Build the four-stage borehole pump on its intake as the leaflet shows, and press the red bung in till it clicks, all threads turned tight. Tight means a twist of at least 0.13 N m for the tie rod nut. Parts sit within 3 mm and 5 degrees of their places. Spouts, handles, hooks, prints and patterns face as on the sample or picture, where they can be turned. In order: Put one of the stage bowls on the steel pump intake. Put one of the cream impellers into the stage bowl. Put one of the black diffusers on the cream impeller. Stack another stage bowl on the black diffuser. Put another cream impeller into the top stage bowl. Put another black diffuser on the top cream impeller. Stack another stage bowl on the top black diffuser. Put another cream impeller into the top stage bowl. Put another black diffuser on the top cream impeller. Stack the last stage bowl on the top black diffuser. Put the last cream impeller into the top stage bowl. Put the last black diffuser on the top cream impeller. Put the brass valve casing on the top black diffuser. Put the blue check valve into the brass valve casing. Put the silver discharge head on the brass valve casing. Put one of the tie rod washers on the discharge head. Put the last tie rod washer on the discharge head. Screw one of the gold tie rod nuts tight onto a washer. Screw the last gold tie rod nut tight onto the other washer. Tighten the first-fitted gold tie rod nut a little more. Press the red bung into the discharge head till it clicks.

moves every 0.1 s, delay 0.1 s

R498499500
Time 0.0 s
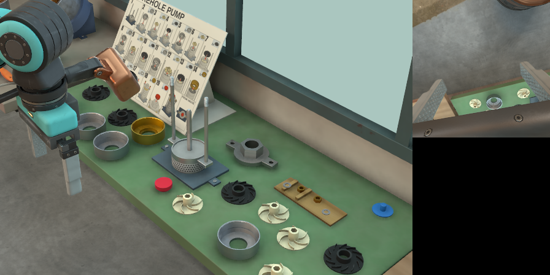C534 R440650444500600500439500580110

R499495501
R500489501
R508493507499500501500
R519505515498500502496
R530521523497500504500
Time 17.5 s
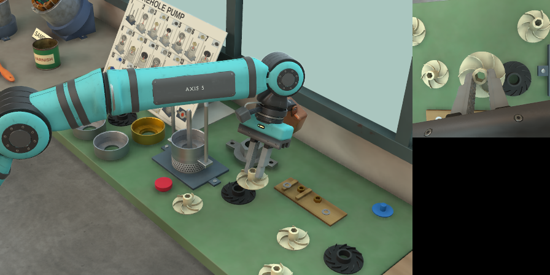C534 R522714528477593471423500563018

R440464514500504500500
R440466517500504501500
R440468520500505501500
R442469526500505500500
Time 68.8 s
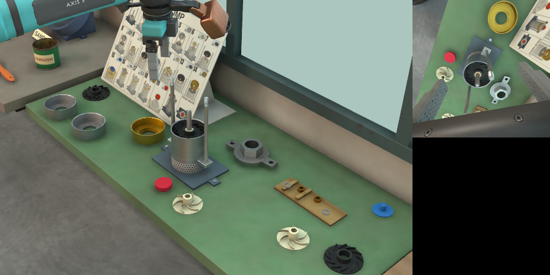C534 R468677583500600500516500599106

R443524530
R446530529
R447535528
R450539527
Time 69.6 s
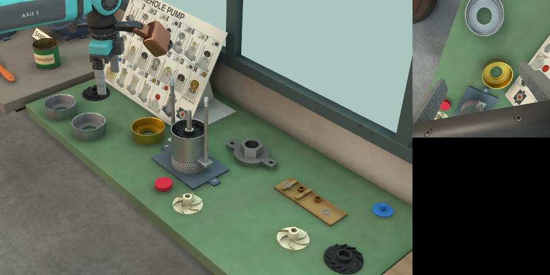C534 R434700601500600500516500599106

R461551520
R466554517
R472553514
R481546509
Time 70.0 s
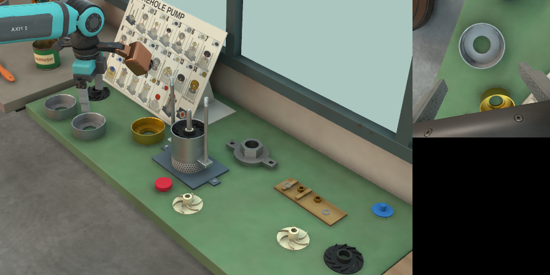C534 R421718608500600500516500599106

R488535505
R494520502
hold
hold
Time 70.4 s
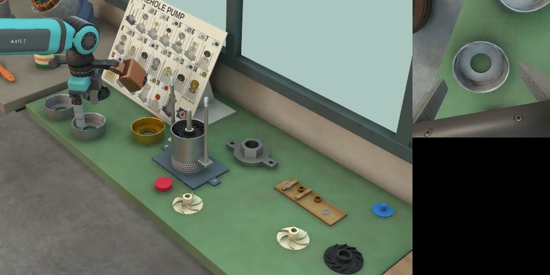C534 R417729610500600500516500599106

hold
R500499499
hold
hold
R501499498
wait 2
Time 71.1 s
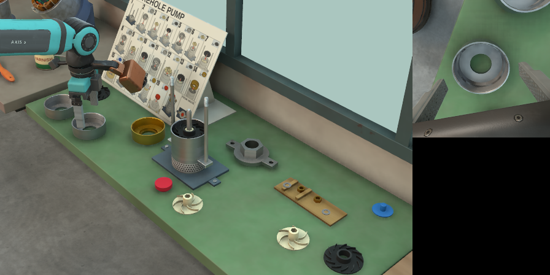C534 R417730610500600500516500599106

hold
hold
R499505499
R499511499
R499516500
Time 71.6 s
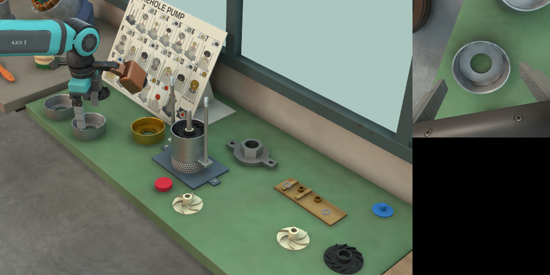C534 R418730610500600500516500599106

R499517499
R499516499
R499513499
R499509499
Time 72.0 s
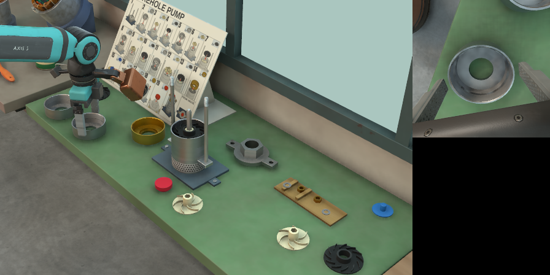C534 R417737610500600500516500599106

hold
hold
R500499499500500500476
hold
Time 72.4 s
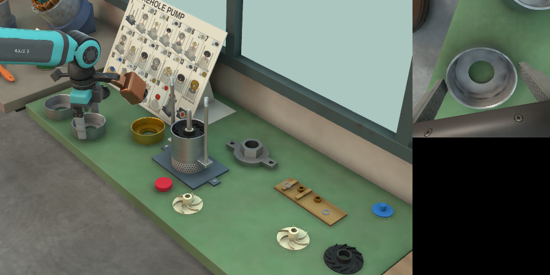C534 R417739610500600500516500599106

hold
hold
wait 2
R500487499
R501474499
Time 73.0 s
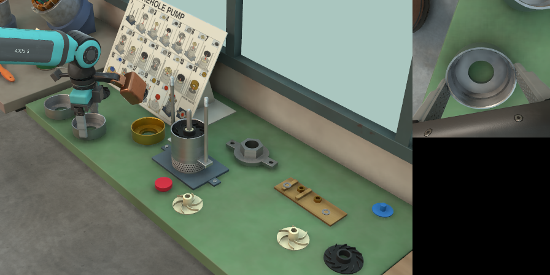C534 R417739610500600500516500599091

R507457495
R514445491
R522439487
R528439484
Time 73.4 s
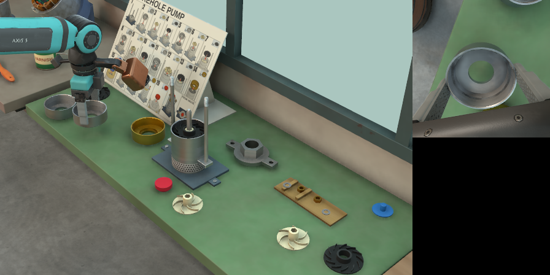C534 R420725608500600500516500599091

R532441481
R536443479
R538446477
R540448476
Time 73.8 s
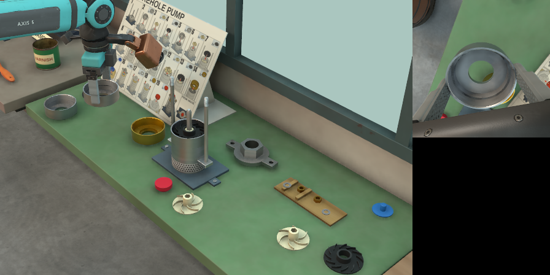C534 R431706602500600500516500599091

R542450476
R543451475
R545453474
R546455473
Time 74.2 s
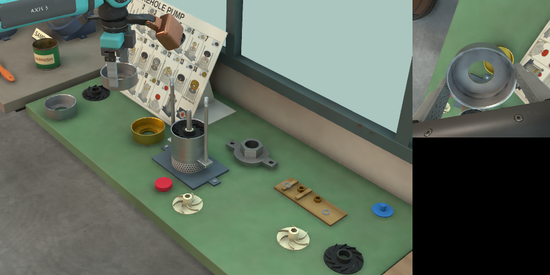C534 R445690595500600500516500599091

R547457473
R549460472
R551464471
R553469470
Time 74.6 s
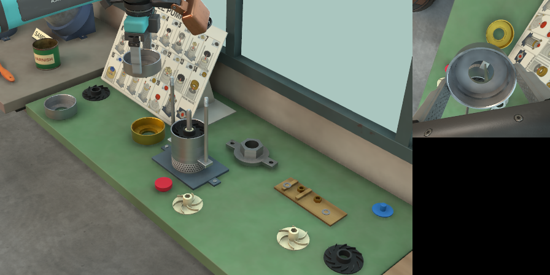C534 R462676586500600500516500599091

R555478468
R555490468
R547512472
R536533479
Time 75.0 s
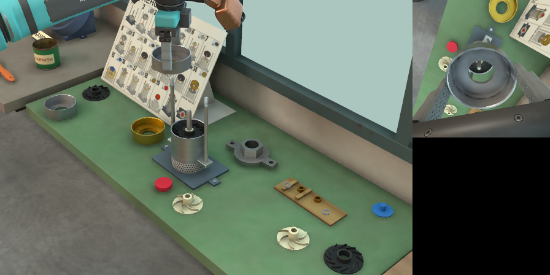C534 R480670576500600500516500599091

R521549487
R510554494
R502547498
R499536500
